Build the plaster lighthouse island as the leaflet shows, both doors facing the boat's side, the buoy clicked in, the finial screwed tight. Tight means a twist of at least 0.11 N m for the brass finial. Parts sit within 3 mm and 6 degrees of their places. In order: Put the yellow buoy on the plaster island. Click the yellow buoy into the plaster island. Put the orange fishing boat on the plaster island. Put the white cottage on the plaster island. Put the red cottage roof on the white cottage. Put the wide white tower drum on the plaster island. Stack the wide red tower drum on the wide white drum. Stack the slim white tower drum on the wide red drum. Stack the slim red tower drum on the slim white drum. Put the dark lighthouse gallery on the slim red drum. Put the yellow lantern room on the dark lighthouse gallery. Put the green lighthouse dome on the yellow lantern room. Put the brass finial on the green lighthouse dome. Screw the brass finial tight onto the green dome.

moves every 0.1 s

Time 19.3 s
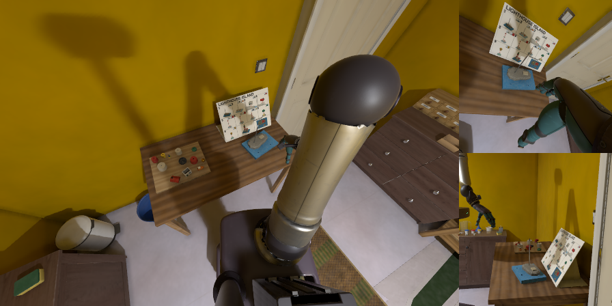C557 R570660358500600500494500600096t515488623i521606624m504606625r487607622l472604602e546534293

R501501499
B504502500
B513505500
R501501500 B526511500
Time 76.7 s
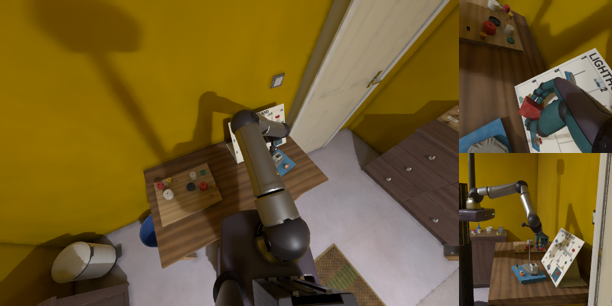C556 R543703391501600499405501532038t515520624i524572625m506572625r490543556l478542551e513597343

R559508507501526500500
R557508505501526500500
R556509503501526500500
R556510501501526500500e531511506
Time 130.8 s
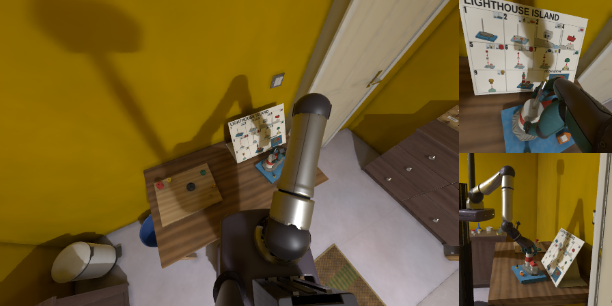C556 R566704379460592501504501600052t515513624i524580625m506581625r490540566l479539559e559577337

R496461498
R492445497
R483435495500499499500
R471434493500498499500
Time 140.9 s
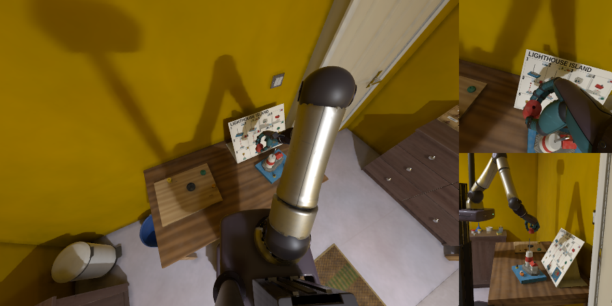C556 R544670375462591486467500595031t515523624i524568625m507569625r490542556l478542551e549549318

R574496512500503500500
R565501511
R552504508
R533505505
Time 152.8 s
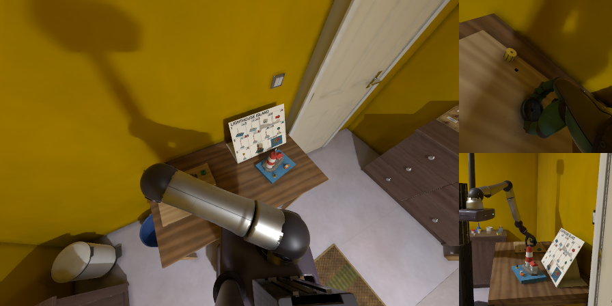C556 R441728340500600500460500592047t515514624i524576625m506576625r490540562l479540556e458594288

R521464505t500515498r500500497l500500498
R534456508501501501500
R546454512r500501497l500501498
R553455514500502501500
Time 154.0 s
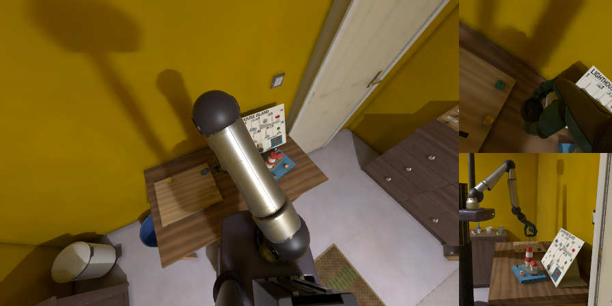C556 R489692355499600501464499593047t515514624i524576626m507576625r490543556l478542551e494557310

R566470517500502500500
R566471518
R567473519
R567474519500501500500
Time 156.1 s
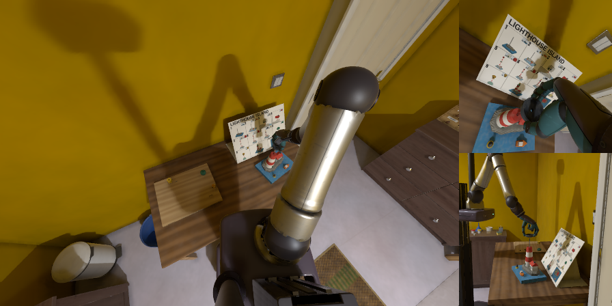C556 R566673379501600500470500595047t515514625i524576626m507576625r490543556l478542551e556547313

R500502499500500502500
R500504500500500503500
R500506500500500503500
R500506500
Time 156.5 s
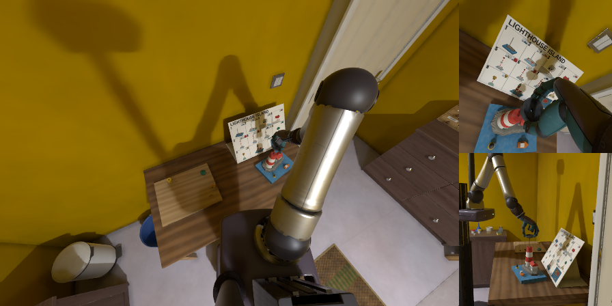C556 R566675379498600500470500595047t515514625i524576626m507576625r490543556l478542551e557548314

R500507499
R500507499
R500507499
R500506499
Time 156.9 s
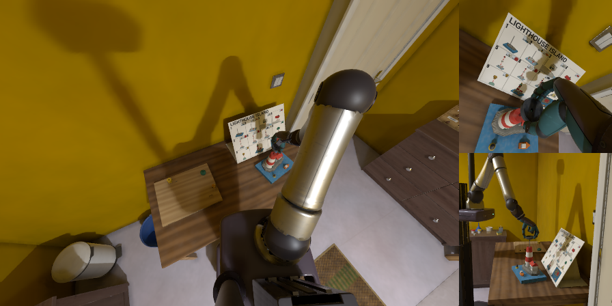C556 R566677380498600500470500595047t516514625i524576626m507576625r490543556l478542551e558549316

hold
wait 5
R500500498
hold
hold
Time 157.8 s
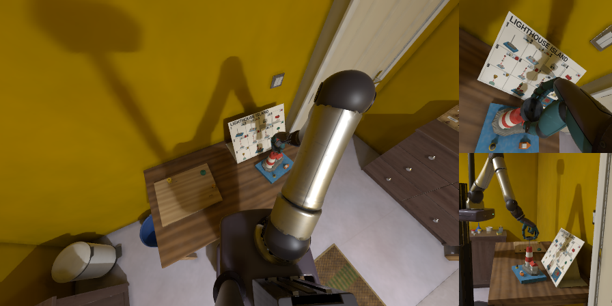C556 R566678379498600500470500595047t516514625i524576626m507576625r490543556l478542551e558550316

hold
R500508499t500516498m499493499
R500518499
R500528499
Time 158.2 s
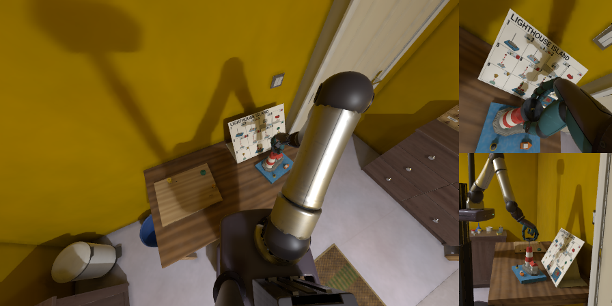C556 R566681379498600500470500595047t515514625i523576626m506576626r490543556l478542551e559551318

R500532499
R500529499
R500521499
R500512499
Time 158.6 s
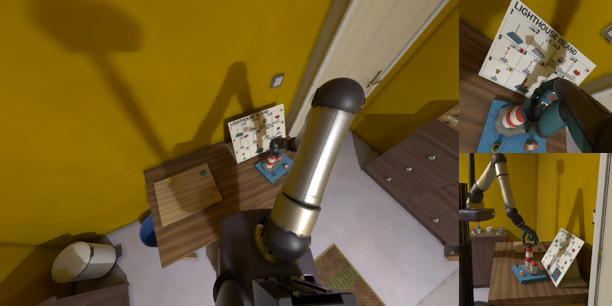C556 R566689379497600500470500595047t515514625i523576626m506576626r490543556l478542551e561558323

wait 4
Rt500508499i500496499m500496499
Rt500501500i500500501m500499500
Rt500498500i500502500m500502500
Rt500496500i500504500m500504500
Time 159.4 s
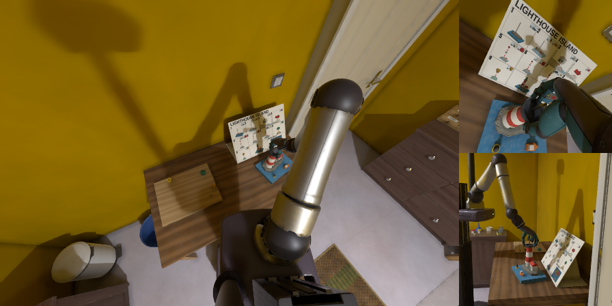C556 R566691379498600500470499595050t515512625i524577626m506577626r490543556l478542551e562559324

Rt500492500i500510499m500510500r500499502l500499501
Rt500494500r500496504l500500503
Rt500498500i500505500r500499505l500499504
Rt500501500i500501500m501501500r500499503
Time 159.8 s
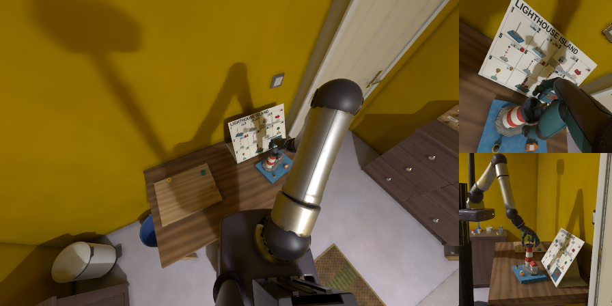C556 R566691379498600500470500595065t515506625i524586625m506586626r490540560l478541554e562559324

Rr500501504l501498505
Rt500501500l501498503
Rr500501503l501499503
Rr500500502
R499493499l500500501
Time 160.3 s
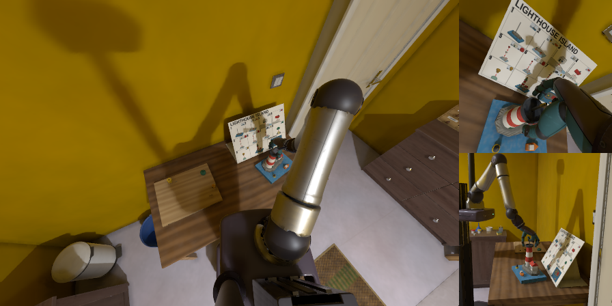C556 R566691379498600500470500595064t515507625i524586625m507586626r490541564l479539559e562559324

R498482498r500499501
R490468497499500500500r500499501
R477457496498500499500
R461455494497499498500
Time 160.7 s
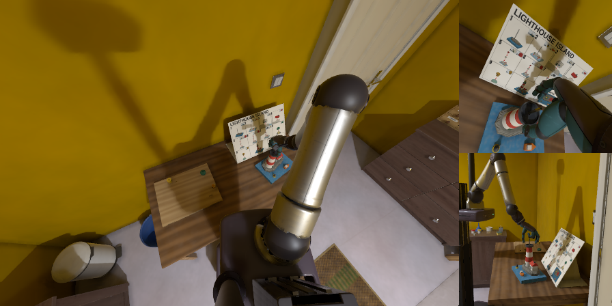C556 R563683379498600499470500595064t515507625i524586625m507586626r490540566l478539559e559553319

R446461492496499497500
R436473490496499497500
R430483489496499497500
R428492489496499497500
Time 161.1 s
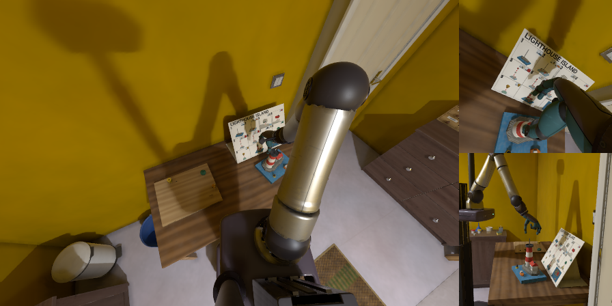C556 R546673376501600495469505595064t515507625i524586625m507586626r490540566l478539559e548544311

R427497488497499498500
R427502487497499498500
R427505487
R428508487498498499500
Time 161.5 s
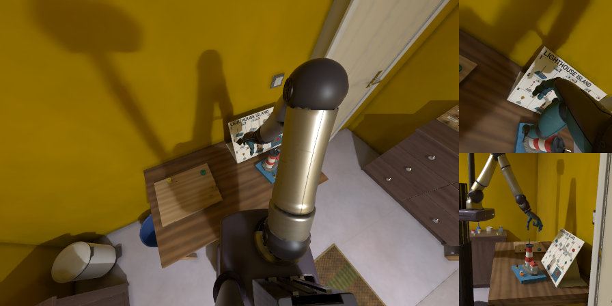C556 R523673373503600492468509594064t515507625i524586625m507586626r490540566l478539559e536542310

R428510487499498499500
R429511487
R429513487
R429515487501499500500
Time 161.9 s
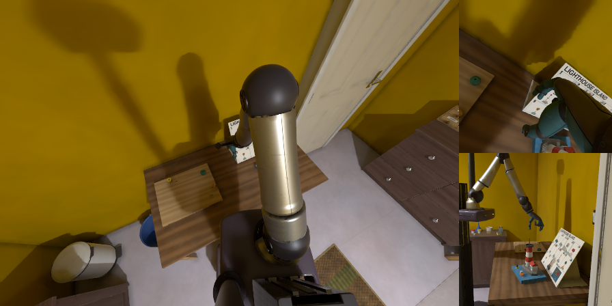C556 R500677369504599491467510594064t515507625i524586625m507586626r490540566l478539559e515544308

R430517487501498500500
R431518487
R432520487501498500500
R432522487
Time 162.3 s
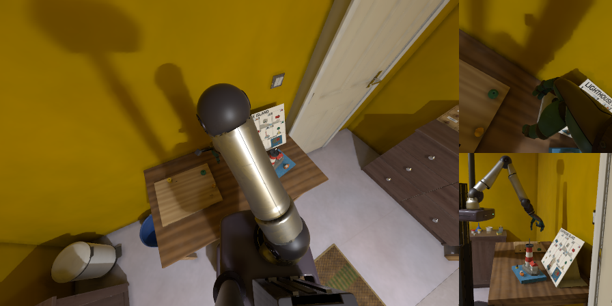C556 R478682365505599491465510593064t515507625i524586625m507586626r490540566l478539559e496551303

R432524486502499500500
R433526486502499501500
R434528486502499501500
R435530486502498502500
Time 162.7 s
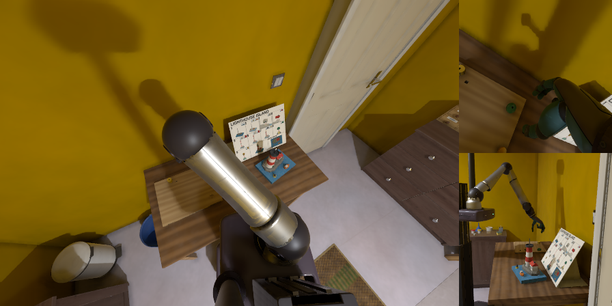C556 R457690361505600493464509593064t515507625i524586625m507586626r490540566l478539559e479561297

R436531487
R437533486503498502500
R437534486
R439536485504499502500
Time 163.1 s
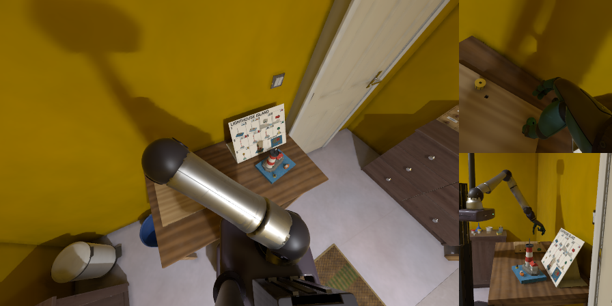C556 R437701357503600495462506592064t515507625i524586625m507586626r490540566l478539559e466574290

R439537486503499502500
R440539485503499502500
R441539486503499502500
R447538487503499502500e481555483
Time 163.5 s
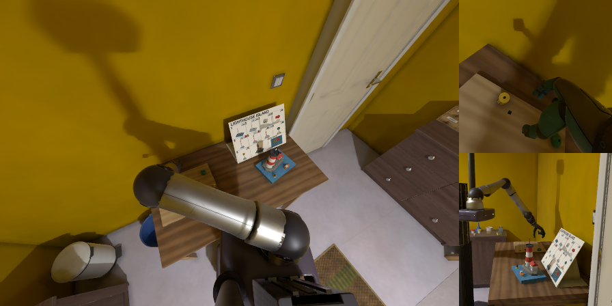C556 R418713353502600498462503592064t515507625i524586625m507586626r490540566l478539559e457591283

R455533488503499502500e487547487
R469524492e492536493
R482513494
hold
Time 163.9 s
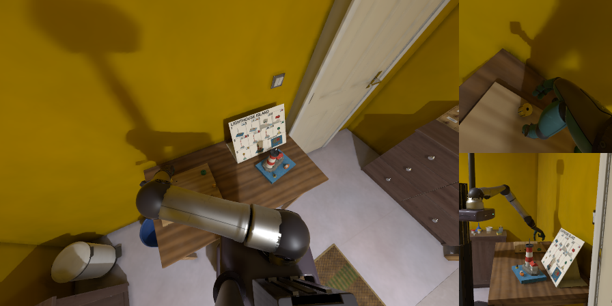C556 R406722350500600500461500592064t515507625i524586625m507586626r490540566l478539559e454603280

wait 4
R501499500
hold
R501498501
hold
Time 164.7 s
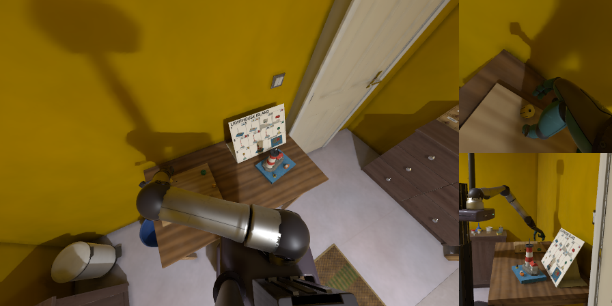C556 R405722350500600500461500592064t515507625i524586625m507586626r490540566l478539559e454604280

R501498500
hold
hold
R502505499t500511500i500489500m500489500
R502511499t500504500i500498500m500498499
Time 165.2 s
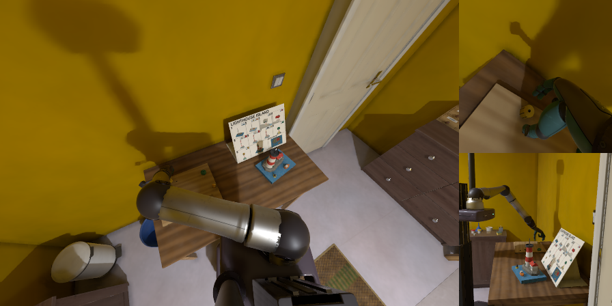C556 R405722351500600500461500592059t515510625i524583626m507583626r490540566l478539559e454604280

R502514499t500503500i500497500m500496500
R502513499t500503500i500495500m500496500
R501509499i500495500m500495500
R501504499t500504500i500496500m500496500
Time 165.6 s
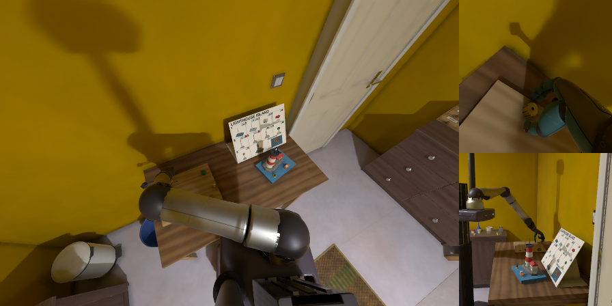C556 R405726351500600500461500592049t515514625i524578626m507578626r490540566l478539559e453608280

R501501499500499500500i500498500
Rt501507499i500495499m500495499r500500499l501500499
Rt500503499i500498499m500498499r500500501l501500500
R501499499t500499500i500501500m500501500r500500501
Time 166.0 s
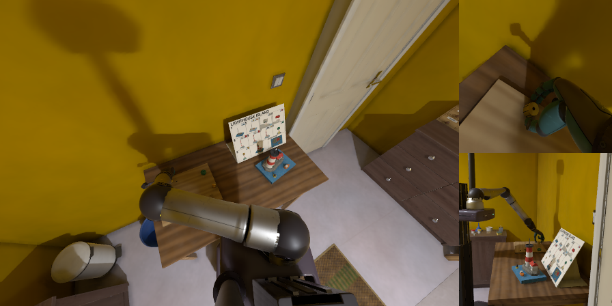C556 R405727351500600500460500592038t515521624i524573625m507573625r490540566l479539559e453608280

Rt500503501i500497501m500496501l500500501
hold
Rt500505500i500495500m500495500
Rt500506500i500494500m500494500
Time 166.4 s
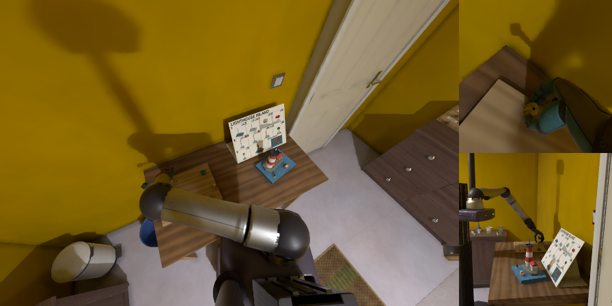C556 R405727350500600500460500592031t515524625i524569626m507569626r490540566l479539560e453608280

Rt500506500i500494500m500494500
Ri500494500m500494500
Ri500494500m500494500
Rt500505499i500497499m500498499r500500499
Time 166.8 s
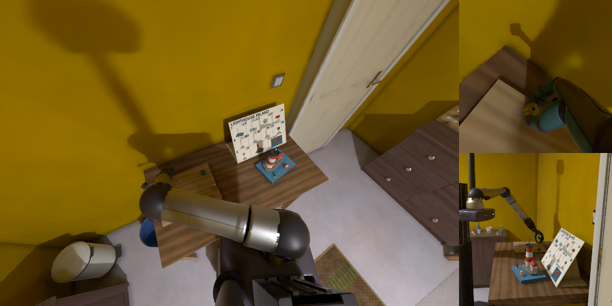C556 R405727351500600500460500592022t515526625i524563626m507563626r490540566l479539560e453608280

Rt500511497i499496499m499496498r500500498l500500498
Rt501517495i499495498m499494497r500500497l501500497
R502497499i499493498m499493497r500500497
R504487500t501516495i499491497m500491496r500500497l501501497
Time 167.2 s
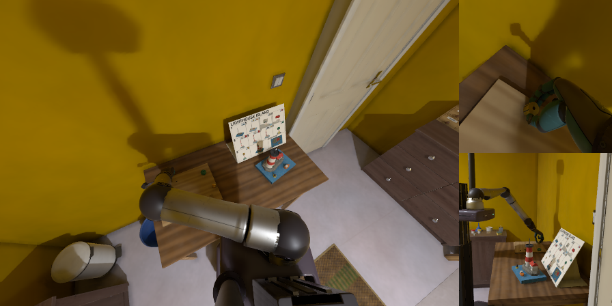C556 R406727350500600500460500592020t515529624i524564626m506564626r490540563l479539557e453608280

R509475501t501515496m500491497r500500497
R523463504499501500500m500492497r500500497l500500498
R538456507497501500500r500500497l500500498
R553455510496501499500
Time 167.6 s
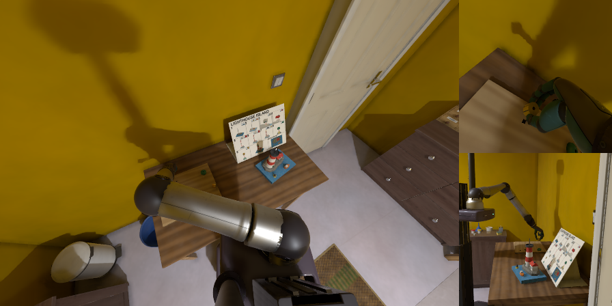C556 R411718352500600499461501592020t515529625i524563625m506563626r490540560l479540554e455597281

R560457511496501499500r500501497l500501498
R565462511496501499500
R567465511496501499500
R569467511496501500500r499501499l500501499
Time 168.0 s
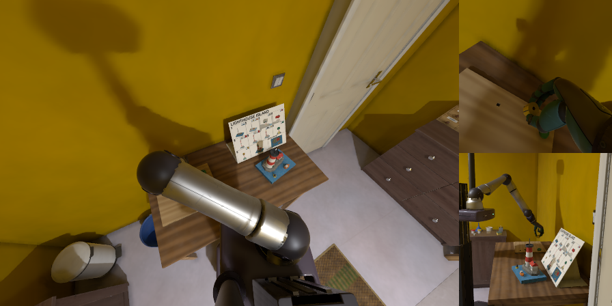C556 R430706356501600495462505592020t515529625i524563625m506563626r490541557l479540552e463580288

R570468511496501500500
R570470511496501500500
R570470511496502499500r500501499l500501499
R570471511
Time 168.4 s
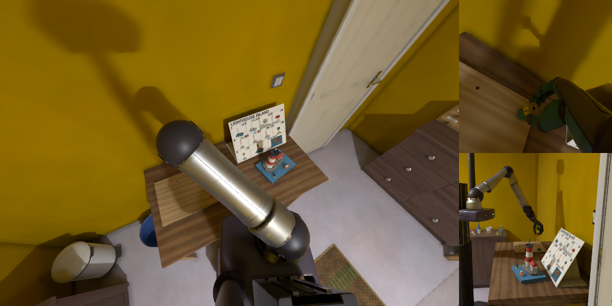C556 R454695360501600491463509593020t515529625i524563625m506563626r490542556l478542551e476566298

R571471511e551464524
R571472510498501500500e553467522
R571473510e557469520
R572474510499501500500e561471519
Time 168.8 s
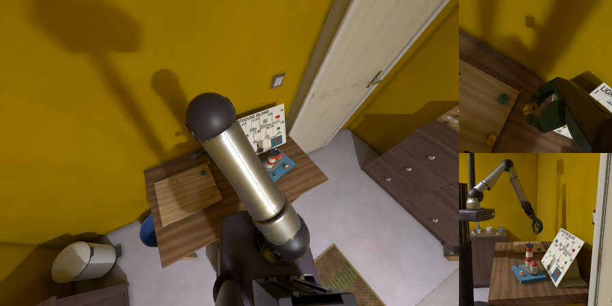C556 R476686364501599489464511593020t515529625i524563625m506563626r490542556l478542551e491555305

R572474510e565473516
R573475509500501500500
R573476509500501500500
R573478509501502500500
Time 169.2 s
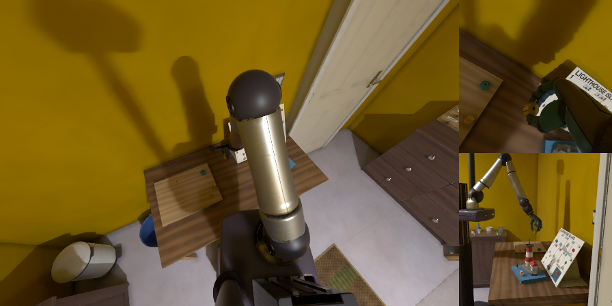C556 R498679368501599489465511593020t515529625i524563625m506563626r490542556l478542551e512546310

R573479510
R574482510502502500500e564488498
R575483510503501500500
R575485510503501500500
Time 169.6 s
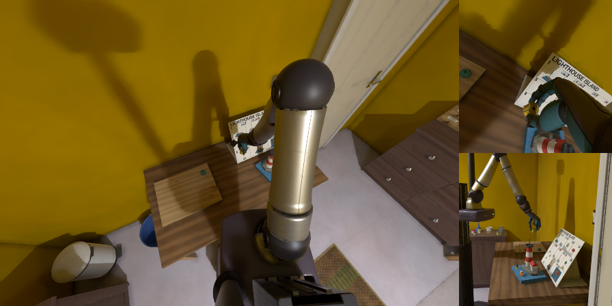C556 R521673372501600491467508594020t515529625i524563625m506563626r490542556l478542551e532542310

R575487509504501500500
R575489510504502500500
R576492510504502501500t502516495r500501500
R576495510504502501500
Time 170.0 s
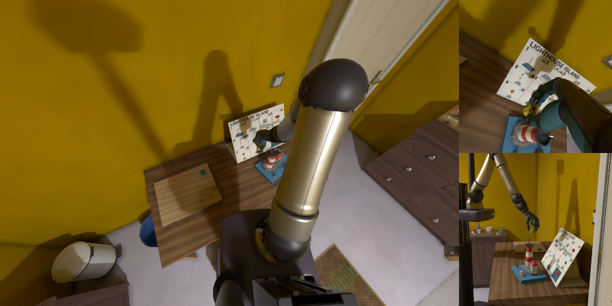C556 R544670376500600496468504595020t515529624i524564625m506563626r490543556l478542551e545541308

R574498509504502500500
R565501508504501500500
R552504506
R533504504502500500500
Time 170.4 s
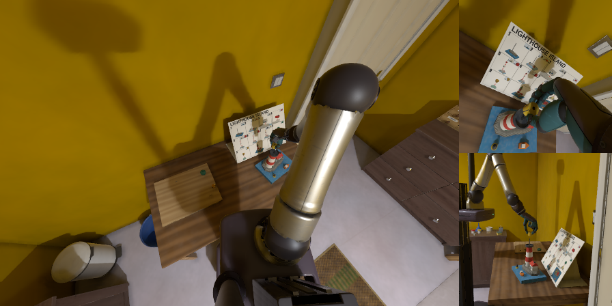C556 R563670379500600499470501595020t516529624i524564625m506563626r490543556l478542551e552544311

R518503501
hold
R502500499
hold
hold
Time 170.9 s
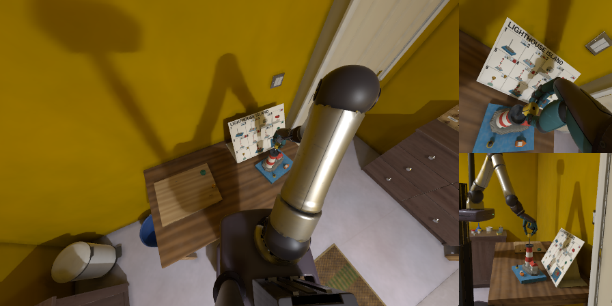C556 R566671379500600500470500595020t516529624i524564625m506563626r490543556l478542551e554546312

hold
hold
R499499499
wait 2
R500501498501500500500
R500503498
R501505497502500500500
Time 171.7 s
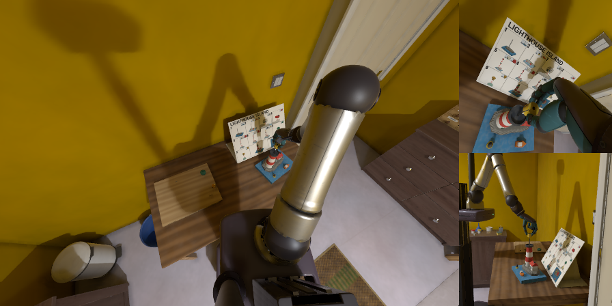C556 R566671379500600501470500595020t516529624i524564626m506563626r490543556l478542551e555546312

R501506498
R501507498i498490497
R500508499
R500508499
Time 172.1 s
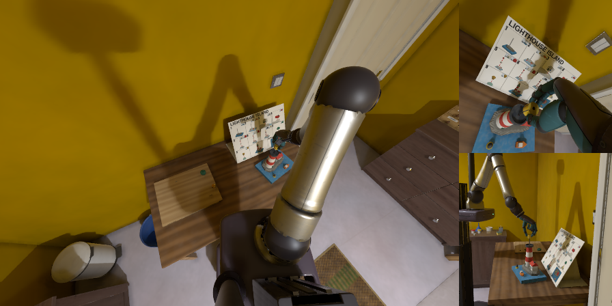C556 R566674379500600502470498595020t516529624i524564625m506563625r490543556l478542551e556547313

R500507499
R500505499
hold
hold
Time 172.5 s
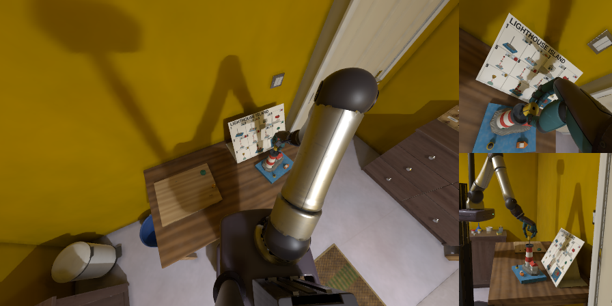C556 R566676379500600502470498595020t516529624i524564625m506563625r490543556l478542551e557548314

hold
hold
R500513499
R500525499
R500532499
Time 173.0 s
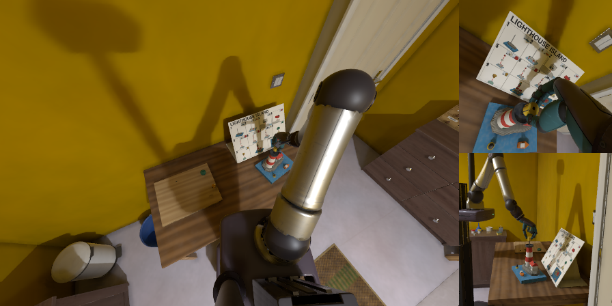C556 R566679379500600502470498595020t516529624i524564625m506563625r490543556l478542551e558550317

R500528499
R500519499
hold
hold
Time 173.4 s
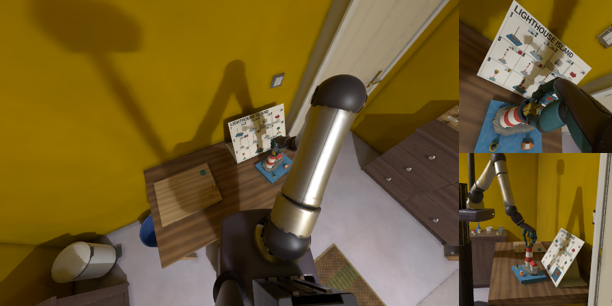C556 R566686379500600502470498595020t516529624i524564625m506563625r490543556l478542551e560555321

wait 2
Rt501512497i499493498m500495498
Rt500504499i499498499m500498499
Rt500499500i500501500m500501500
Rt500497500i500503500m500503500
Rt500495500i500505500m500505500
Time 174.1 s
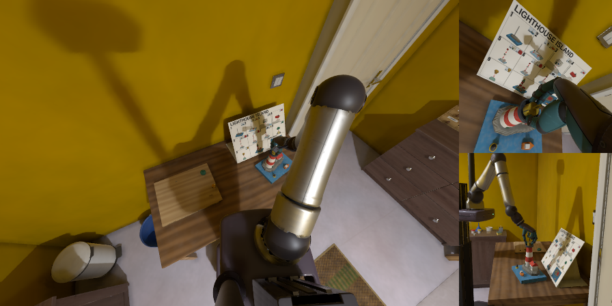C556 R566686379500600502470498595025t515526625i524566626m506565626r490543556l478542551e560555321

Rt500484500i500517500m500518500r500498503l501498502
Rt500487500i500514500m500515500r500497504l500499503
Rt500492500r500498506l501498506
Rr500499503l500499503
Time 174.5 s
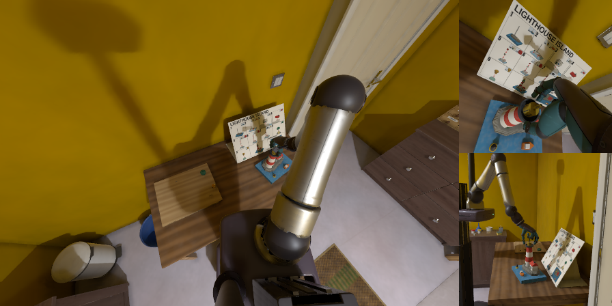C556 R566687379500600502470498595053t515513625i524581626m506581626r490540561l479540555e560555321

Rr500500502l501498503
Rr500500502l500499503
R500499499i500499500m500499500
Rr500500502
Rr500500502l500500501
